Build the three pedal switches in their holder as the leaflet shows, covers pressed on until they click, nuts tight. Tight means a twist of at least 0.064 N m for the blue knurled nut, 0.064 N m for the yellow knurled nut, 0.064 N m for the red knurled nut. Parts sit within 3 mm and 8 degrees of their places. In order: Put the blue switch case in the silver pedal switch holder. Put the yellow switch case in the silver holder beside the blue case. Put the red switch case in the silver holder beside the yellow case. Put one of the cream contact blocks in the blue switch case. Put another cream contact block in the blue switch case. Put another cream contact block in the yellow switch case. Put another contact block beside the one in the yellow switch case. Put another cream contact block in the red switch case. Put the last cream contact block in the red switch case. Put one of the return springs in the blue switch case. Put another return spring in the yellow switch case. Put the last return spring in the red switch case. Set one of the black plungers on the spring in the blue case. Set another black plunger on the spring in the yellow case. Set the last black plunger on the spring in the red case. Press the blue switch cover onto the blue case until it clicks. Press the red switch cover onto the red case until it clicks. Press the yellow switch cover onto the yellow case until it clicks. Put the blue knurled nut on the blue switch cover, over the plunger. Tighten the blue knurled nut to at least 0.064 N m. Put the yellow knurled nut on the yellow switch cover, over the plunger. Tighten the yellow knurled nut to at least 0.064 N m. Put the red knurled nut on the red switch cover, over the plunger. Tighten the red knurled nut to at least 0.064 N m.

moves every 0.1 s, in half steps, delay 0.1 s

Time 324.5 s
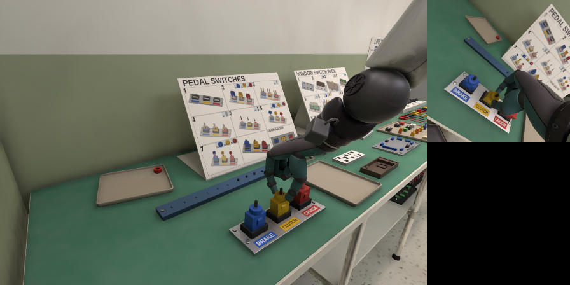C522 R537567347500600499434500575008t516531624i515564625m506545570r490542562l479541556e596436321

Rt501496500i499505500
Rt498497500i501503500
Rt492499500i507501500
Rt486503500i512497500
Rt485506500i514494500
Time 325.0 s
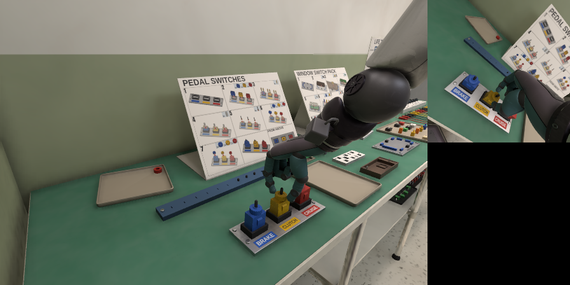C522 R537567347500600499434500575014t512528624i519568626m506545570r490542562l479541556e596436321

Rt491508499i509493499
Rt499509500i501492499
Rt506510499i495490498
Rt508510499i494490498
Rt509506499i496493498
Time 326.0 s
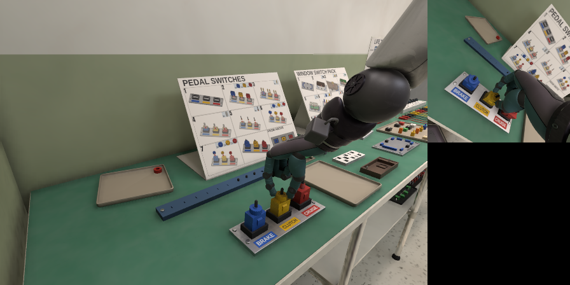C522 R537567347500600499434500575004t506534625i523561625m506545570r490542562l479541556e596436321

Rt510509497i494492497
Rt510510497
hold
R500500498t502499499i499502500
Rt501496499i499505500
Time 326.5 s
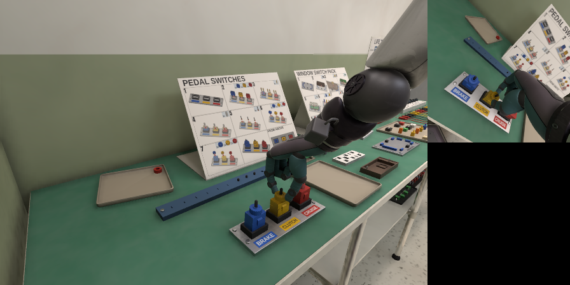C522 R537567347500600499434500575008t516531625i515563625m506545570r490542562l479541556e596436321

Rt499496500
Rt494497500i504503500
Rt488501500i510499500
Rt485506500i514495500
Rt488508500i511493500
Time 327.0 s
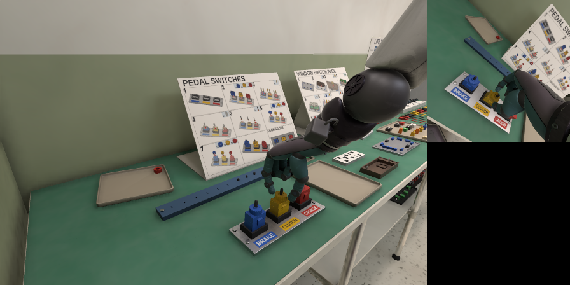C522 R537567347500600499434500575013t508528624i522567625m506545570r490542562l479541556e596436321

Rt496509500i505492499
Rt504510499i498491498
Rt508511499i494489498
Rt509506500i495493499
hold
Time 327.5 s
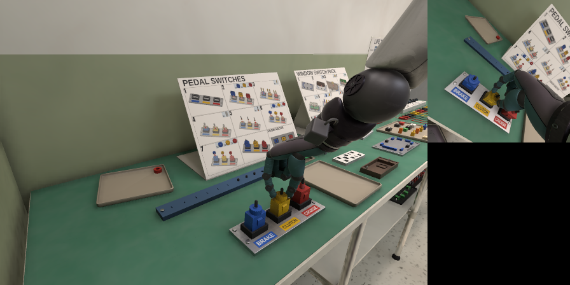C522 R537567347500600499434500575000t502538624i527559625m506545570r490542562l479541556e596436321

Rt509505499i496494497
Rt510506498i495494497
Rt511506498i494494497
Rt511507497i494493497
Rt511508497i494492497
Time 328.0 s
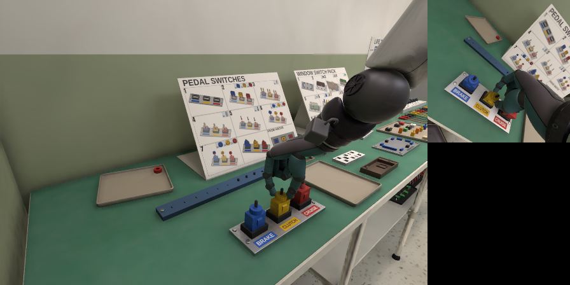C522 R537567347500600499434500575005t507534625i522562626m506545570r490542562l479541556e596436321

Rt509509497i495491497
Rt508510497
Rt503500500i498501500
Rt502497500i500504500
Rt501496500i500505500
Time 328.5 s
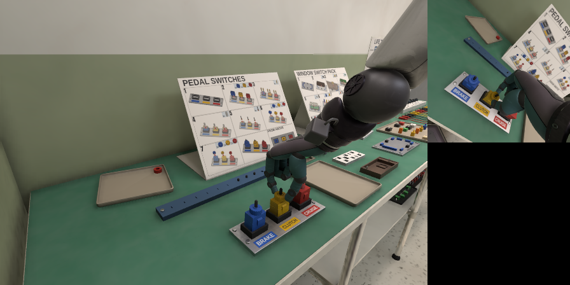C522 R537567347500600499434500575009t516531625i515564625m506545570r490542562l479541556e596436321

Rt497497500i502503500
Rt491499500i508501500
Rt485504500i512496500
Rt486507500i513493500
Rt492508499i507492499
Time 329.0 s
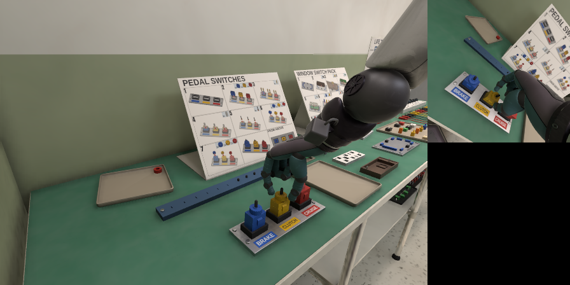C522 R537567347500600499434500575011t505529625i525566625m506545570r490542562l479541556e596436321

Rt501509499i500491499
Rt507511499i495490498
Rt508510499i494491498
Rt509506500i496494498
Rt509505499i496494497
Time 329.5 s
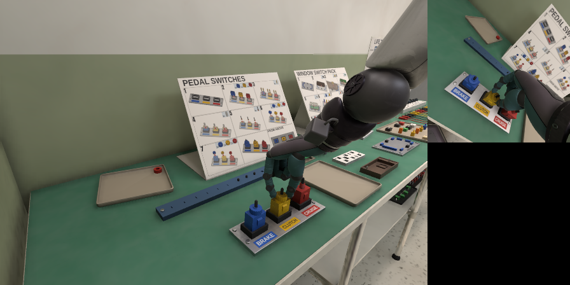C522 R537567347500600499434500575000t502538624i527559625m506545570r490542562l479541556e596436321

Rt510505498i495494497
Rt510505498i494494497
Rt511506497i494493497
Rt511508497i495493497
Rt510509497i495492497
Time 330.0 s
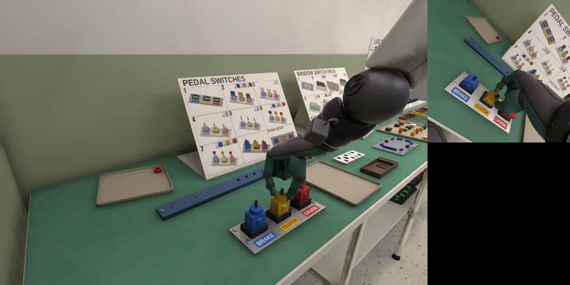C522 R537567347500600499434500575006t509532624i521562625m506545570r490542562l479541556e596436321

Rt509510497
Ri499491498
Rt502498500i499503501
Rt501495500i499505500
R500500498t499495500i500504500
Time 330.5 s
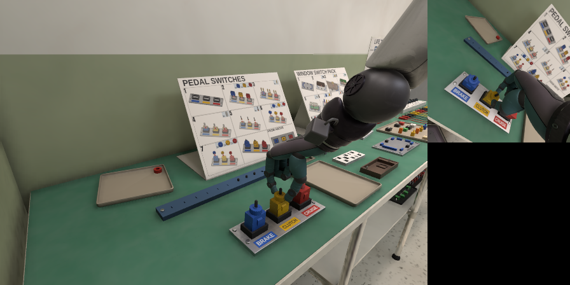C522 R537567347500600499434500575009t516531624i515565626m506545570r490542562l479541556e596436321

Rt493498500i505502500
Rt487502500i511498500
Rt485507500i514494500
Rt489508500i510493500
Rt497509500i503492499
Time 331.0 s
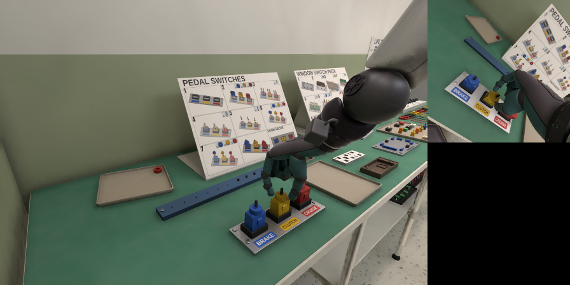C522 R537567347500600499434500575009t503531625i528564626m506545570r490542562l479541556e596436321

Rt505510499i497490498
Rt508511498i494489497
Rt509506499i495493498
hold
Rt509505499i495494497
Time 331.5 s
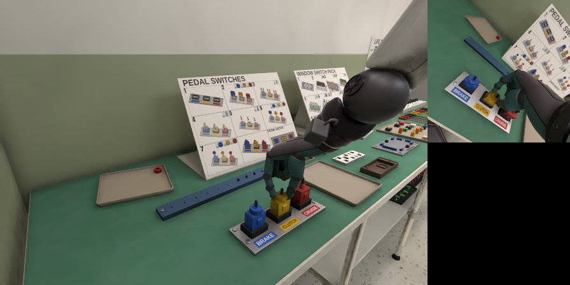C522 R537567347500600499434500575000t503537624i527559625m506545570r490542562l479541556e596436321

R502500498t510506498i495494497
Rt511506498i494494497
Rt511507497i494493497
Rt511508497i495492497
Ri496491497
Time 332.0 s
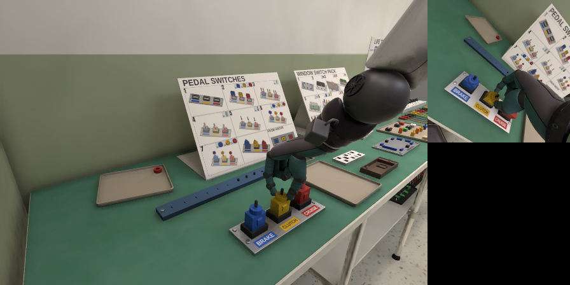C522 R537567347500600499434500575007t510532624i519563625m506545570r490542562l479541556e596436321

Rt507511497
Rt503500500i498501500
Rt502497500i499505500
Rt500496500
Rt496497500i503503500
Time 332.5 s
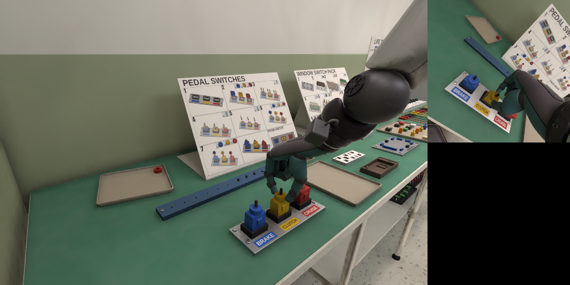C522 R537567347500600499434500575011t516529625i515566625m506545570r490542562l479541556e596437321

Rt489500500i509500500
Rt485505500i513496500
Rt487507500i513493500
Rt494508499i506492499
Rt503510499i499491499
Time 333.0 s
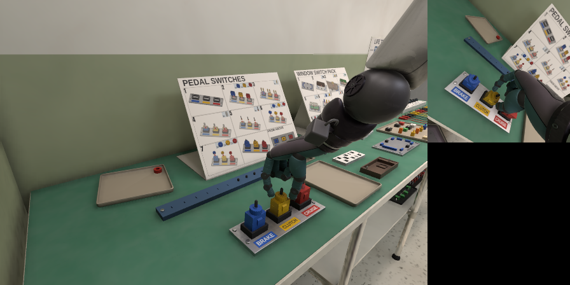C522 R537567347500600499434500575007t501532625i529563625m506545570r490542562l479541556e596436321

Rt508511499i495489498
Rt509507500i495492499
Ri495493498
Rt509505499i495494497
Rt509505498i494494497
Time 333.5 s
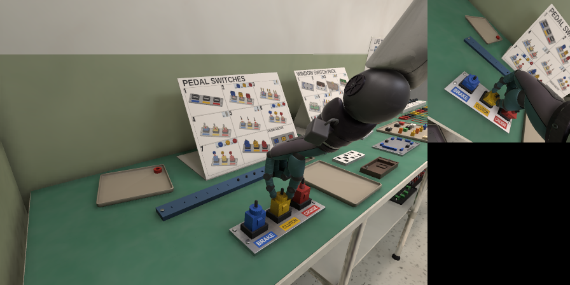C522 R537567347500600499434500575001t504536625i527559626m506545570r490542562l479541556e596436321

Rt510506498i494494497
Rt510507497i494493497
Rt510509497i495492497
Rt510510497i496491497
hold
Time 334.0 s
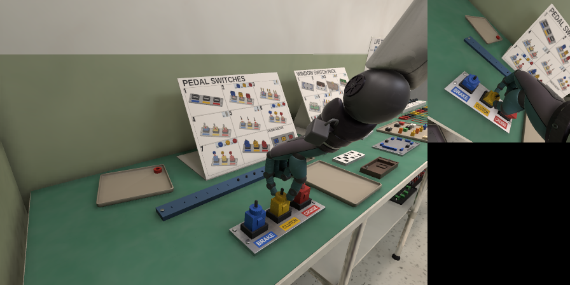C522 R537567347500600499434500575007t512532625i518563625m506545570r490542562l479541556e596436321

Rt504500500i498501500
Rt502498499i499503500
Rt501496499i499505500
Rt498497499i500503499
Rt492499500i506501500
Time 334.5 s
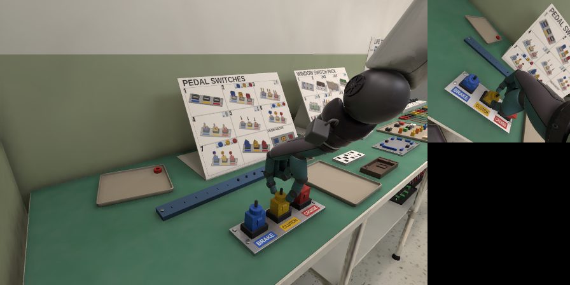C522 R537567347500600499434500575012t517529624i515567625m506545570r490542562l479541556e596436321

R500500500t486503500i512497500
Rt485506500i514494500
Rt491508500i509493500
Rt499509500i501492499
Rt506511499i495490498
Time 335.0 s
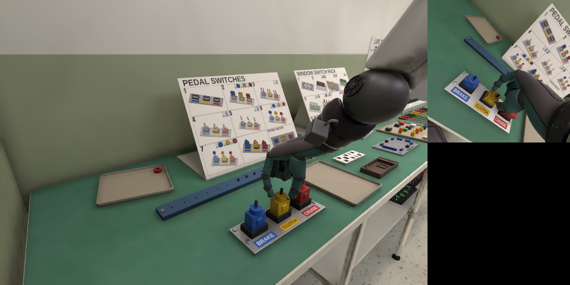C522 R537567347500600499434500575005t500534624i530562625m506545570r490542562l479541556e596437321

Rt508510499i494489497
Rt509505499i496493498
Ri496493498
Rt509505499i495494498
Rt510506498i495494497
